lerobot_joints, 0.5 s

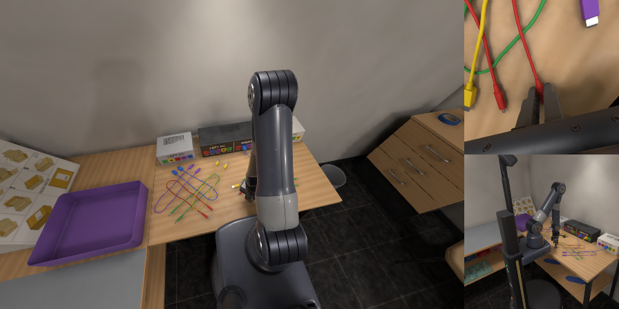R joints 3 48 131 7 1 -147, 284 -12 12, 0 0 -100, -69 -72 0, 10. Torso joints 552. Base. Head -12 53. Camera 14 138 770, 59 -12 -80, -20 -98 0
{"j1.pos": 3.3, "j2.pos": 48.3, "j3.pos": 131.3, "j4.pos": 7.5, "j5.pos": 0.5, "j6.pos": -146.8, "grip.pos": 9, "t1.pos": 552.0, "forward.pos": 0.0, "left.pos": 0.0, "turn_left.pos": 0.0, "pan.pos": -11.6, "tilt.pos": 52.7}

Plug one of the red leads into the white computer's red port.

{"j1.pos": 5.2, "j2.pos": 40.5, "j3.pos": 131.3, "j4.pos": 0.8, "j5.pos": 8.2, "j6.pos": -137.7, "grip.pos": 0, "t1.pos": 552.0, "forward.pos": 0.1, "left.pos": 0.0, "turn_left.pos": 0.0, "pan.pos": -11.6, "tilt.pos": 52.7}
